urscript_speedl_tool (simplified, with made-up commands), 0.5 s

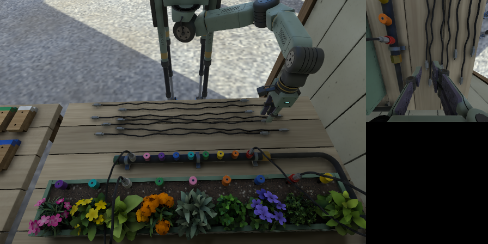R 311 577 413, -2 100 -1, 1 1 100, 24. Base. Camera 716, -2 83 55, 100 2 0

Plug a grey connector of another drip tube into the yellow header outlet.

speedl(in_tool([-0.025, -0.006, 0.033, 0.00, -0.01, 0.00]), a=5)
rq_move(204)
set_base([0.000, 0.000, 0.000])
